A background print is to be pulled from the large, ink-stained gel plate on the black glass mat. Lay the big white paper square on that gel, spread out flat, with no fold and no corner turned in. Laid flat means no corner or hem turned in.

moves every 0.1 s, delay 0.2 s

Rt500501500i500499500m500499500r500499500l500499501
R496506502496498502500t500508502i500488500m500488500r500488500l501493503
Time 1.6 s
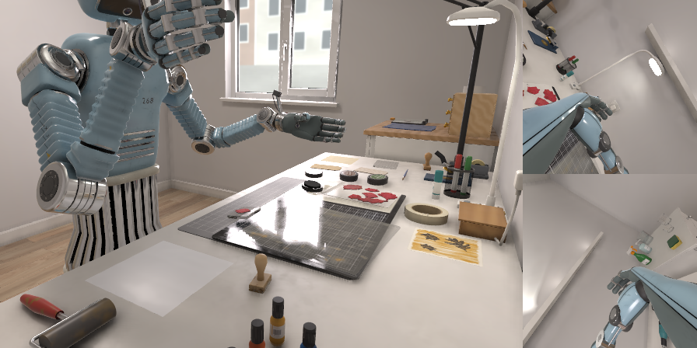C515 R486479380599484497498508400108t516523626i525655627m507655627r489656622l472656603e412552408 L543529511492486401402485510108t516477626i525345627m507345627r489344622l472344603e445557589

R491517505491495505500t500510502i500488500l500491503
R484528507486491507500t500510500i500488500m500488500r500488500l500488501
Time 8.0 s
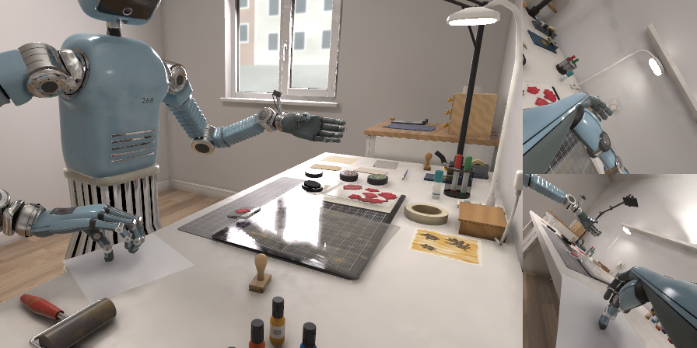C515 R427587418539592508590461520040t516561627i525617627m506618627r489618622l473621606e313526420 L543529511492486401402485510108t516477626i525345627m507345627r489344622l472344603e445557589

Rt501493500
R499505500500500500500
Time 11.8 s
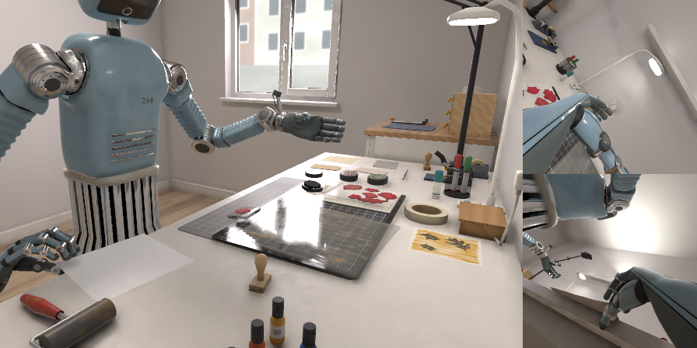C515 R401593413592537513537407506038t516562627i525616627m506618627r489618622l473621606e327558445 L543529510492486401402485510108t516477626i525345627m507345627r489344622l472344603e445557589

Rt502513498i498488497
Rt502510498i498489496
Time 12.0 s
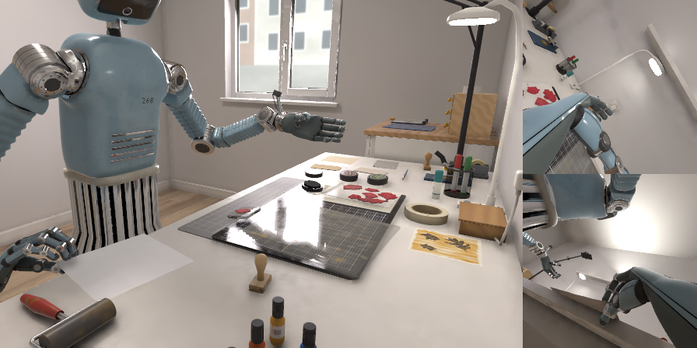C515 R401593413592537513537407506025t517570628i526607626m506618627r489618622l473621606e327558445 L543529510492486401402485510108t516477626i525345627m507345627r489344622l472344603e445557589

Rt501509498i498489497
Rt501506498i499491498
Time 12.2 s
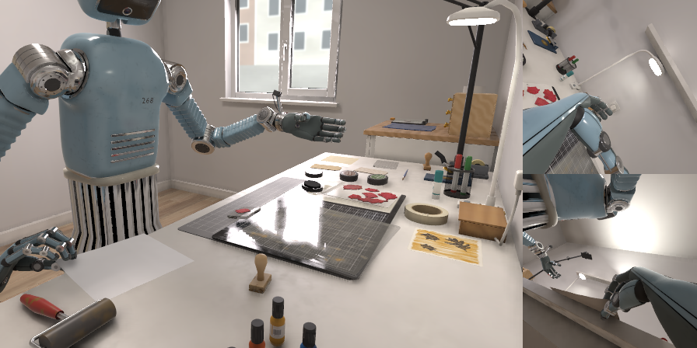C515 R401593413592537513537407506014t519578626i525599624m506618627r489618622l473621606e327558445 L543529510492486401402485510108t516477626i525345627m507345627r489344622l472344603e445557589

Rt501505498i499492498
Rt501506498i499493498
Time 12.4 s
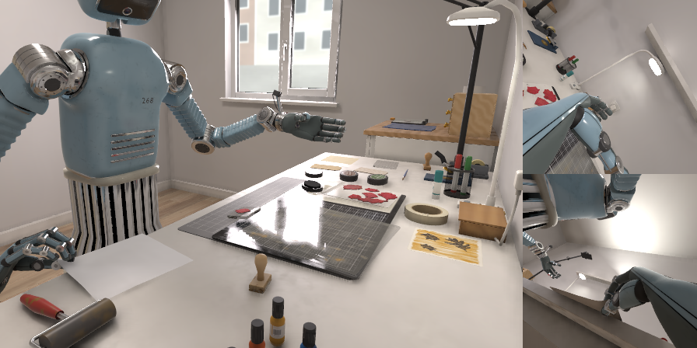C515 R401593413592537513537407506008t519581626i524594623m506618627r489618622l473621606e327558445 L543529510492486401402485510108t516477626i525345627m507345627r489344622l472344603e445557589

Rt500505499
Rt500504499
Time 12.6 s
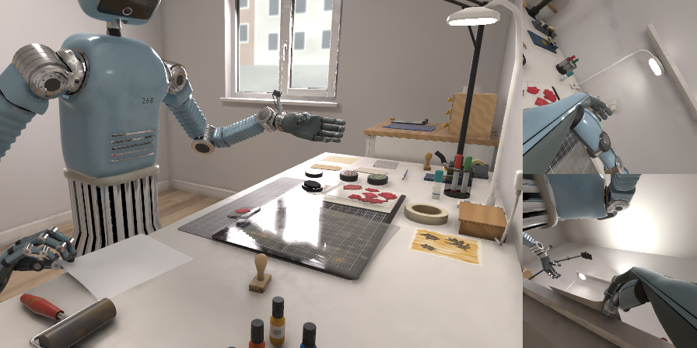C515 R401593413592537513537407506008t519581626i524594623m506618627r489618622l473621606e327558445 L543529510492486401402485510108t516477626i525345627m507345627r489344622l472344603e445557589

Rt501506498
R501497500t501507497
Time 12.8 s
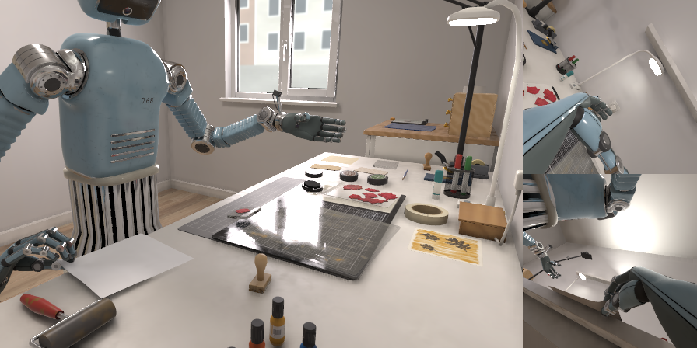C515 R401593413592537513537407506008t519581626i524593623m506618627r489618622l473621606e327558445 L543529510492486401402485510108t516477626i525345627m507345627r489344622l472344603e445557589

R504489500500498502500t501508497
R506481499499496503500t501506498e487489501
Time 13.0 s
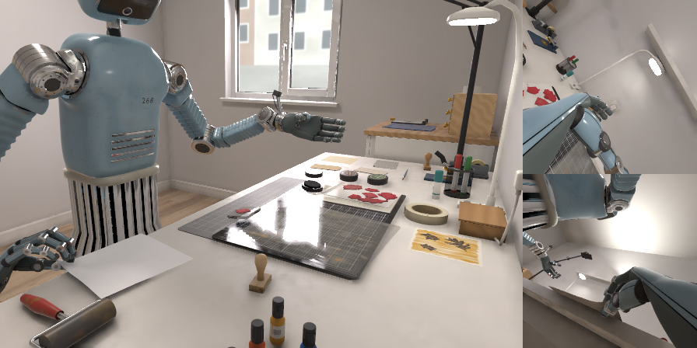C515 R402593413592537513537407506008t519581626i524593623m506618627r489618622l473621606e327558445 L543529510492486401402485510108t516477626i525345627m507345627r489344622l472344603e445557589

R508474498499495504500t500504499e484485499
R511467497499494506500t500505498e481480495
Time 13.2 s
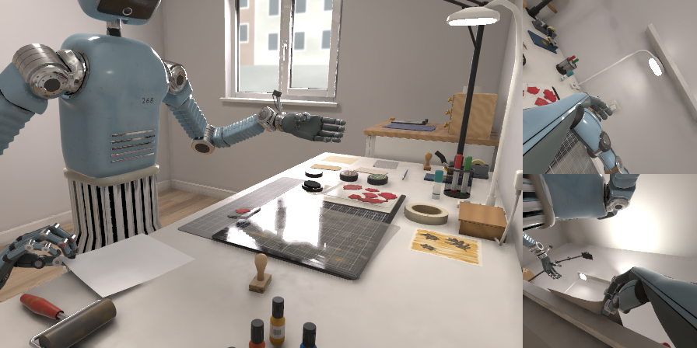C515 R403590413591539515539408507008t519581626i524593623m506618627r489618622l473621606e325557445 L543529511492486401402485510108t516477626i525345627m507345627r489344622l472344603e445557589

R513460497499494507500t501507498
R516456497498493507500
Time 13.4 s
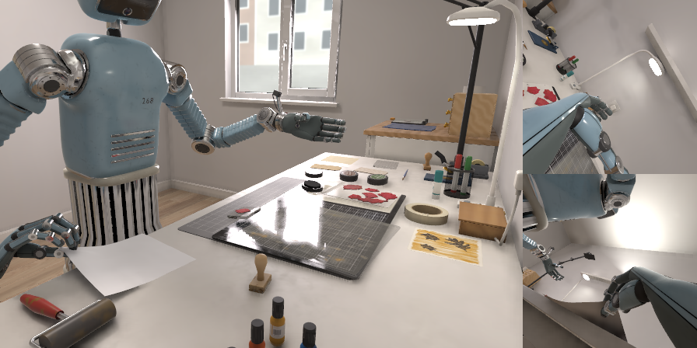C515 R405584413589543518542410509008t519580626i524593623m506618627r489618622l473621606e322554444 L543529511492486401402485510108t516477626i525345627m507345627r489344622l472344603e445557589

R521453496498493508500t501506498
R526452497498494508500t501507498
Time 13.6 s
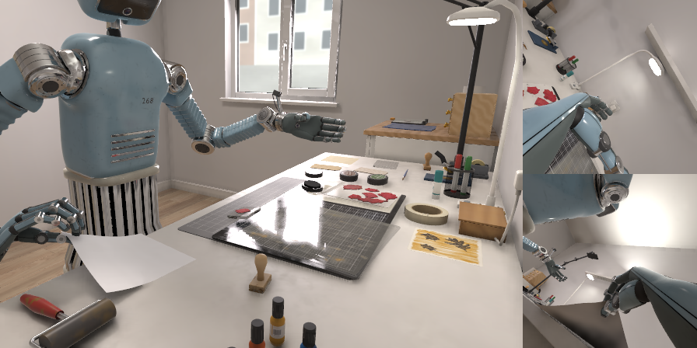C515 R408575412585548522547412512008t519580626i524593623m506618627r489618622l473621606e317548442 L543529511492486401402485510108t516477626i525345627m507345627r489344622l472344603e445557589

R530453499497495508500
R533456500497495508500
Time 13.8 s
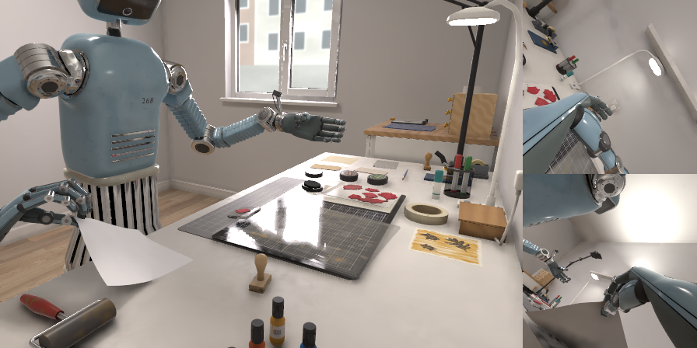C515 R413565411580554526552416516008t519581626i524593623m506618627r489618622l473621606e313542438 L543529510492486401402485510108t516477626i525345627m507345627r489344622l472344603e445557589

R536458500497496508500t501507497
R539460500497497507500
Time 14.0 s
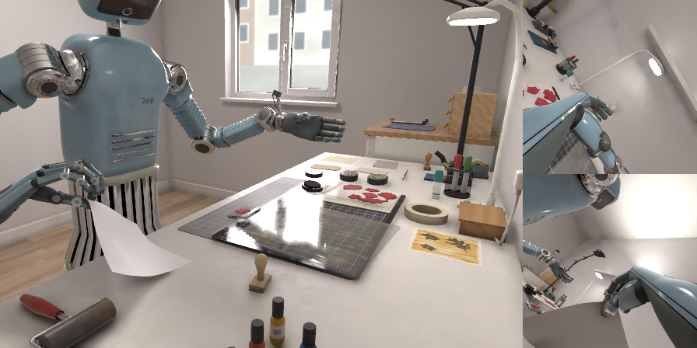C515 R419556412575560527557420521008t519581626i524593623m506618627r489618622l473621606e312535432 L543529511492486401402485510108t516477626i525345627m507345627r489344622l472344603e445557589

R541462502497498507500t501506498
R542464503497499507500t500503499
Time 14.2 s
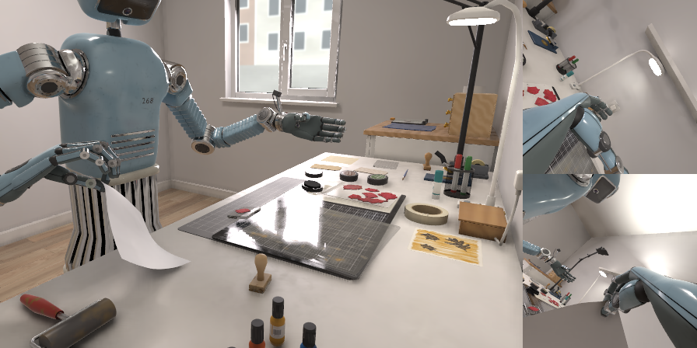C515 R427547412570566528561425524008t519581626i524593623m506618627r489618622l473621606e312529424 L543529510492486401402485510108t516477626i525345627m507345627r489344622l472344603e445557589

R544466505497500506500t500504499
R545469506497500506500t501505498
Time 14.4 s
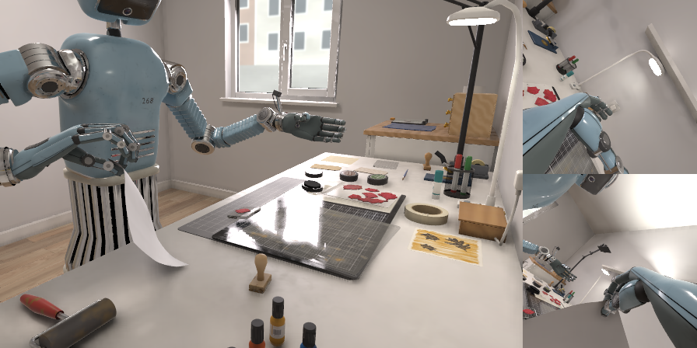C515 R436539412565570528565429527008t519581626i524593623m506618627r489618622l473621606e315523415 L543529510492486401402485510108t516477626i525345627m507345627r489344622l472344603e445557589

R547472507497500506500
R548475508497501506500t501506498
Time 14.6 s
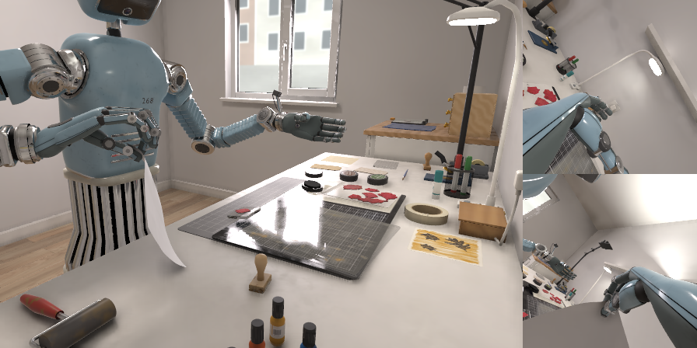C515 R445532414561574527568433529008t519580626i524593623m506618627r489618622l473621606e320517406 L543529510492486401402485510108t516477626i525345627m507345627r489344622l472344603e445557589

R546479510498501505500t500504499
R543484511498501504500
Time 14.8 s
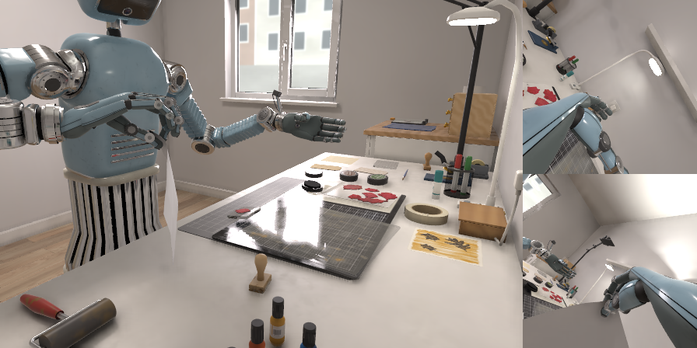C515 R455527415557578525572438531008t519580626i524593623m506618627r489618622l473621606e328510397 L543529510492486401402485510108t516477626i525345627m507345627r489344622l472344603e445557589

R537489510498502503500t501506498
R532493510499503502500t501507497
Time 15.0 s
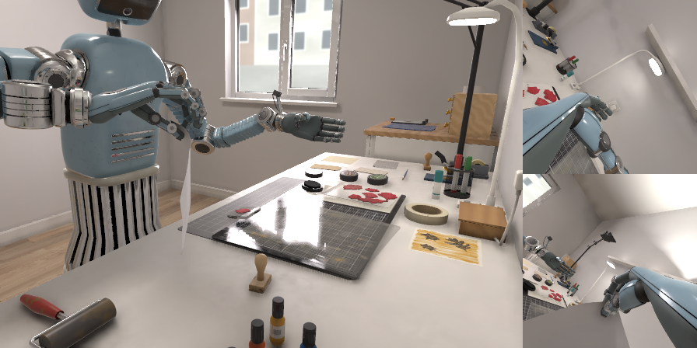C515 R465523418554581524574441532008t519580626i524593623m506618627r489618622l473621606e338502390 L543529511492486401402485510108t516477626i525345627m507345627r489344622l472344603e445557589

R529494510499502501500
R529495510499502501500t501506498
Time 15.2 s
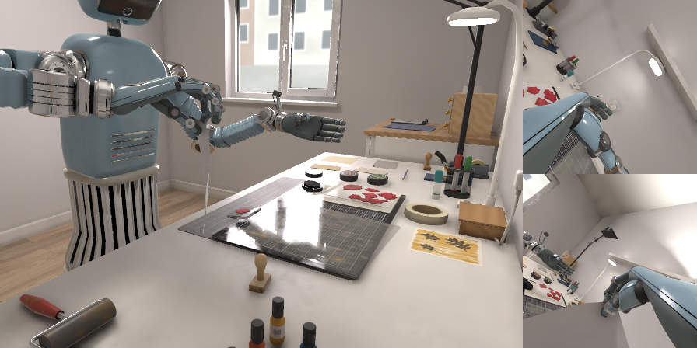C515 R472522420552583522576444531008t519580626i524593623m506618627r489618622l473621606e347497385 L543529511492486401402485510108t516477626i525345627m507345627r489344622l472344603e445557589

R529497510499502502500t500503499
R530498511499502501500
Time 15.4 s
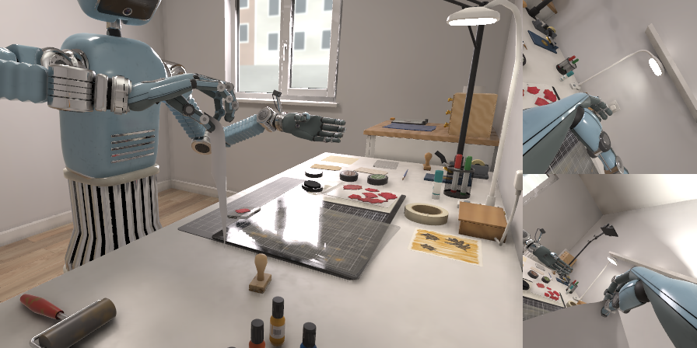C515 R479521422551583521577445531008t519581626i524593623m506618627r489618622l473621606e354495382 L543529510492486401402485510108t516477626i525345627m507345627r489344622l472344603e445557589

R531498512499503501500t500505499
R538499516499503502500t501504499
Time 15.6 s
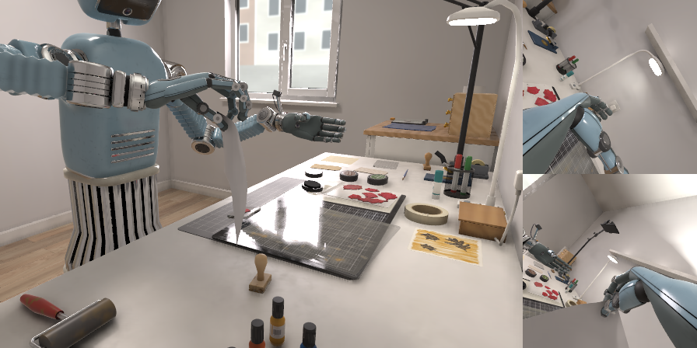C515 R485520424550584520579446530009t519580626i524593623m506618627r489618622l473621606e361492380 L543529510492486401402485510108t516477626i525345627m507345627r489344622l472344603e445557589

R546498520499503503500t501505498
R551499521498504503500t501508497
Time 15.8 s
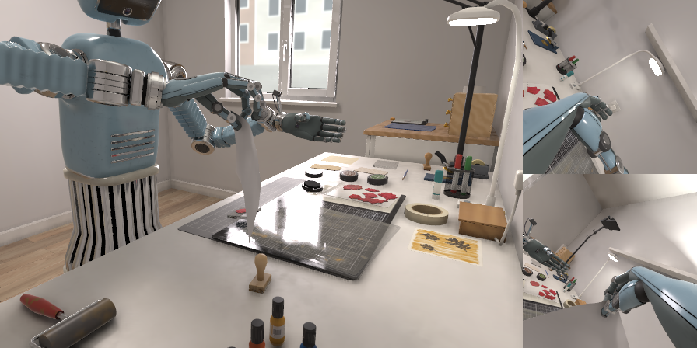C515 R492520427550585519580447528008t519580626i524593623m506618627r489618622l473621606e369490379 L543529510492486401402485510108t516477626i525345627m507345627r489344622l472344603e445557589

R551499521498504503500t501506498 L500500500
R550498522499504503500t501505499
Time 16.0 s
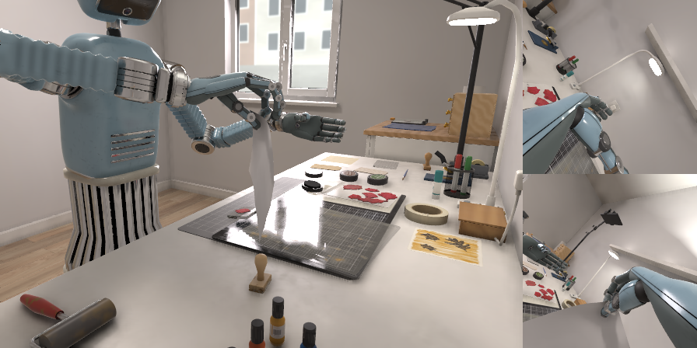C515 R502520432548586517582449527009t519580626i524593623m506618627r489618622l473621606e381488378 L543529510492486401402485510108t516477626i525345627m507345627r489344622l472344603e445557589

R550498522499504503500
R551499522498504503500t501507498
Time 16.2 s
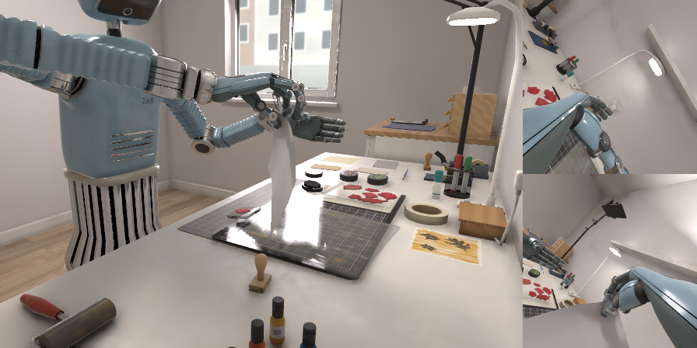C515 R513520436546587515584451525008t519580626i524593623m506618627r489618622l473621606e395486379 L543529511492486401402485510108t516477626i525345627m507345627r489344622l472344603e445557589

R551499521498504503500t501508497
R550498521499504502500
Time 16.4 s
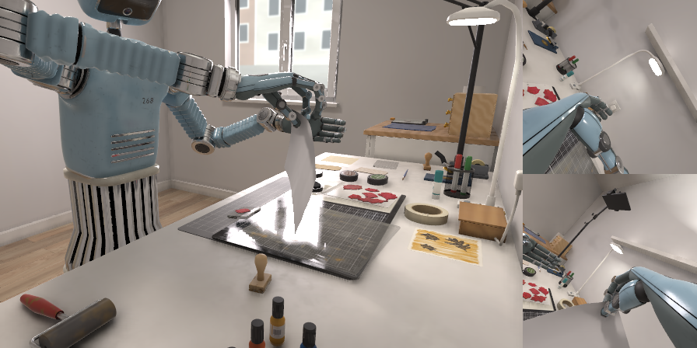C515 R524520441544589514586454523008t519580626i524593623m506618627r489618622l473621606e407484382 L543529510492486401402485510108t516477626i525345627m507345627r489344622l472344603e445557589

R550498522499503502500t501507497
R548498521498503502500t501505498
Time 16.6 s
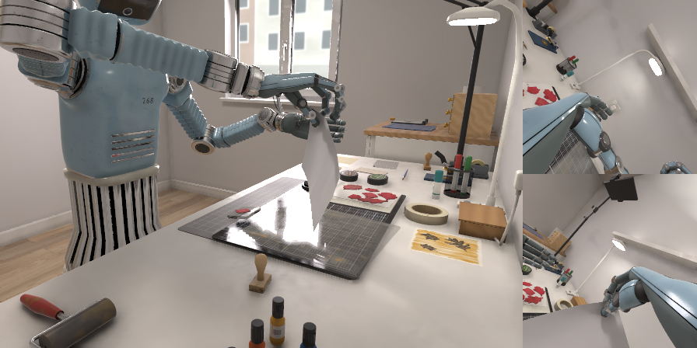C515 R535520445542590512588457521008t519581626i524593623m506618627r489618622l473621606e419482388 L543529510492486401402485510108t516477626i525345627m507345627r489344622l472344603e445557589

R544498519498504502500t501504499
R538499516499504502500t500503499e531491535
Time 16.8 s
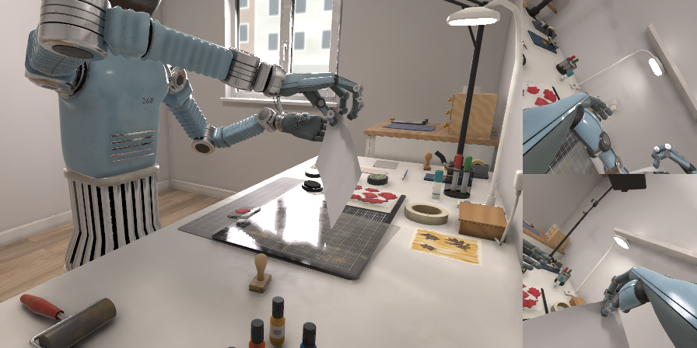C515 R545520450540591510589459520008t519581626i524594623m506618627r489618622l473621606e429481394 L543529510492486401402485510108t516477626i525345627m507345627r489344622l472344603e445557589

R532498514t501505499e526491533
R526498511499502500500t501506498e521496528
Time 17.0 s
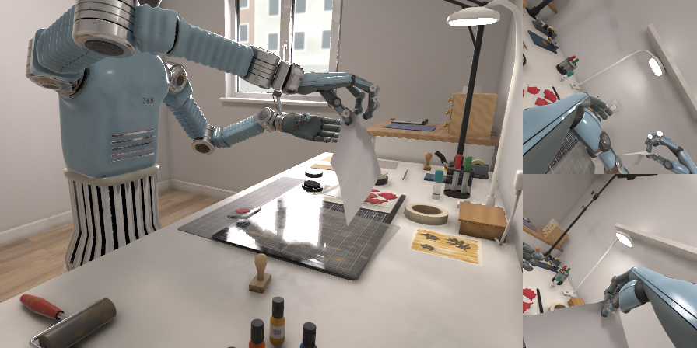C515 R554520453538592508590461518008t519581626i524593623m506618627r489618622l473621606e438479402 L543529510492486401402485510108t516477626i525345627m507345627r489344622l472344603e445557589

R521499508499502501500
R512498504t501507497
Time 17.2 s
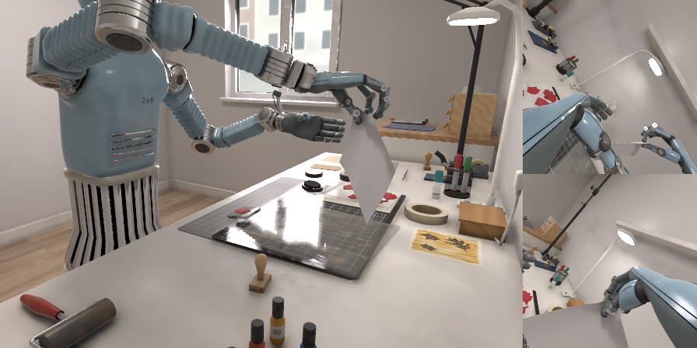C515 R560520456538592508591462517008t519580626i524593623m506618627r489618622l473621606e443476410 L543529510492486401402485510108t516477626i525345627m507345627r489344622l472344603e445557589

Rt501507498
Rt501505498
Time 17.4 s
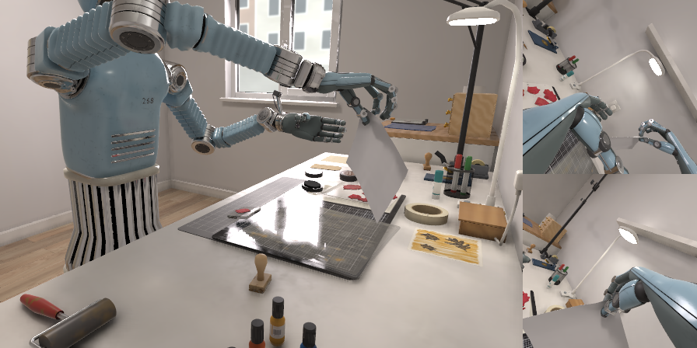C515 R564520458537593507592463516008t519581626i524593623m506618627r489618622l473621606e447475415 L543529510492486401402485510108t516477626i525345627m507345627r489344622l472344603e445557589

R500500500
Rt501507497
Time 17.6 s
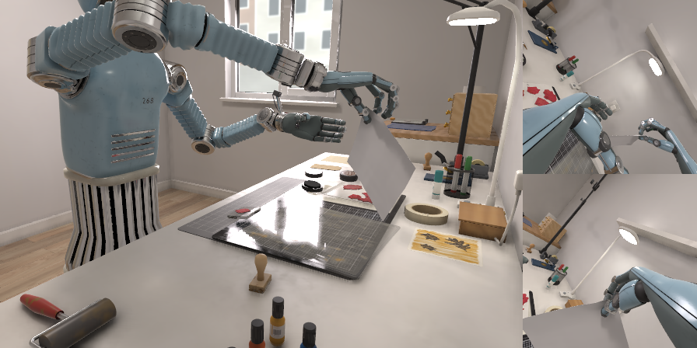C515 R565520458537593506591463516008t519581626i524593623m506618627r489618622l473621606e447475416 L543529510492486401402485510108t516477626i525345627m507345627r489344622l472344603e445557589

R499500500t501506498
R491504498t501504499
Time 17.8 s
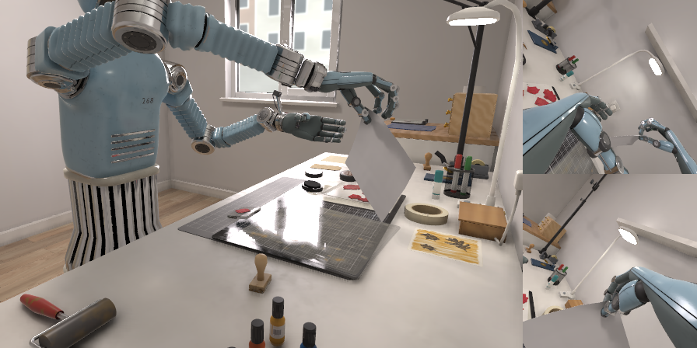C515 R565520458537593507591463516008t519580626i524593623m506618627r489618622l473621606e447475416 L543529510492486401402485510108t516477626i525345627m507345627r489344622l472344603e445557589

R481509496
R472513494500501499500t501505498
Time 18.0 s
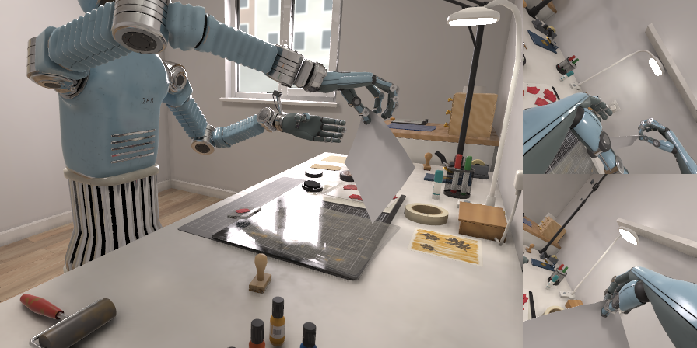C515 R564520458537593506591462515008t519581626i524593623m506618627r489618622l473621606e447475416 L543529511492486401402485510108t516477626i525345627m507345627r489344622l472344603e445557589

R465515492t501506498
R462517493
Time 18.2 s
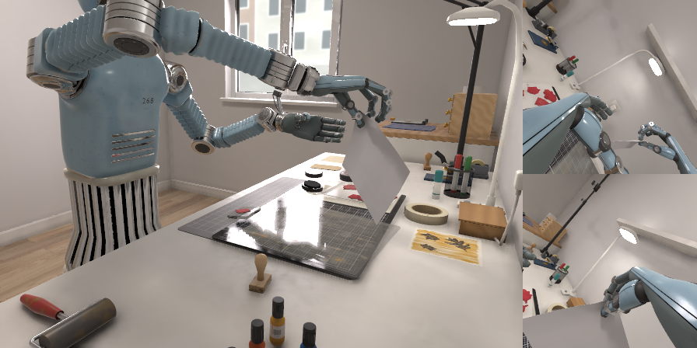C515 R559522457537593506591462515008t519580626i524593623m506618627r489618622l473621606e445478412 L543529511492486401402485510108t516477626i525345627m507345627r489344622l472344603e445557589

R461519494500500499500t501505499e477516474
R464525495501500499500t501506498
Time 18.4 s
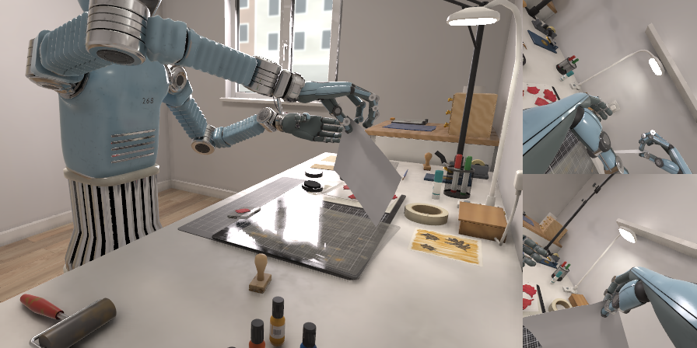C515 R554525455538592506591461514008t519580626i524593623m506618627r489618622l473621606e441482405 L543529510492486401402485510108t516477626i525345627m507345627r489344622l472344603e445557589

R468530495501500499500t501507498
R473535495500500499500
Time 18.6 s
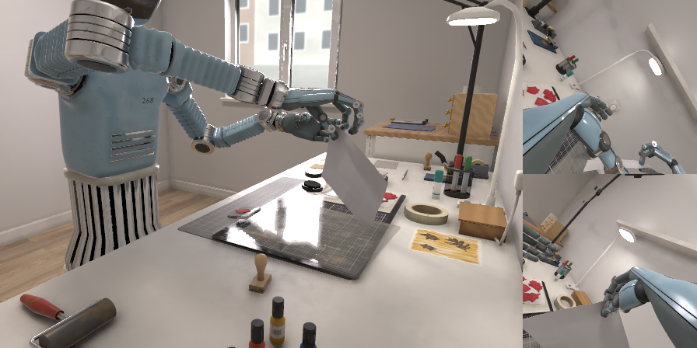C515 R543530454540592506591460514008t519580626i524593623m506618627r489618622l473621606e436486399 L543529510492486401402485510108t516477626i525345627m507345627r489344622l472344603e445557589

R476538496500500498500e484535489
R476538496501501498500e484534491
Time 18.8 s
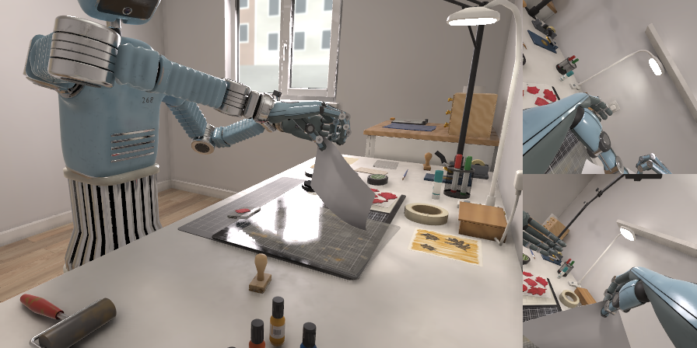C515 R537537453541591506590459514008t519581626i524593623m506618627r489618622l473621606e431492395 L543529510492486401402485510108t516477626i525345627m507345627r489344622l472344603e445557589

R474537496501501498500
R473535496
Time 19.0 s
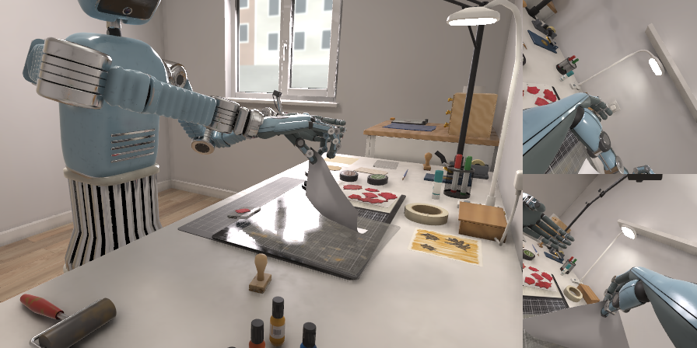C515 R532545452542590506589457513008t519581626i524593623m506618627r489618622l473621606e428500392 L543529510492486401402485510108t516477626i525345627m507345627r489344622l472344603e445557589

R473534496500500499500
R474535496500500499500
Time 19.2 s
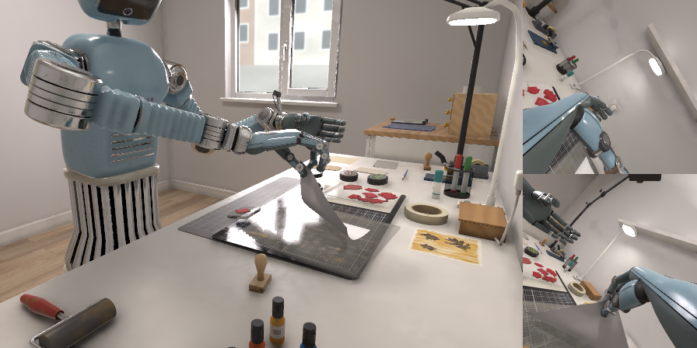C515 R526553451544590506589456512008t519581626i524593623m506618627r489618622l473621606e424508390 L543529510492486401402485510108t516477626i525345627m507345627r489344622l472344603e445557589

R476537496500500499500e477530499
R480537497e481527502
